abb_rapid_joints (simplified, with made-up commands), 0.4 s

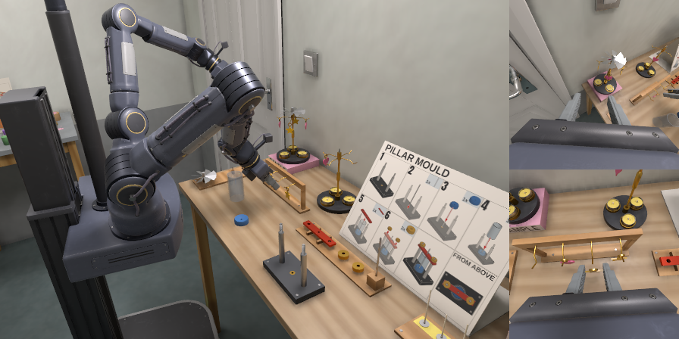R joints 0 52 31 119 64 -47 107, 482 -20 84, 57 11 -82, 18 -98 0, 32. L joints 32 8 -1 97 37 45 94, 508 396 308, 68 -32 -66, -43 -90 0, 50. Torso joints 533. Camera 123 -1080 699, 24 86 -45, 95 -30 -6
T_ROB_R: MoveAbsJ [-0.4,52.0,30.7,118.5,64.2,-46.9,107.4], v10, fine, tool0;
T_ROB_R: g_MoveTo 32.2;
T_ROB_L: MoveAbsJ [31.9,8.3,-0.9,96.8,37.4,45.4,94.0], v10, fine, tool0;
T_ROB_L: g_MoveTo 50.0;
Set_torso [532.9];

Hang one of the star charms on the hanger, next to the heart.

T_ROB_R: MoveAbsJ [4.5,39.3,31.9,118.1,78.6,-37.3,88.0], v200, fine, tool0;
T_ROB_R: g_MoveTo 29.3;
T_ROB_L: MoveAbsJ [31.9,8.4,-0.9,96.7,37.4,45.4,94.1], v10, fine, tool0;
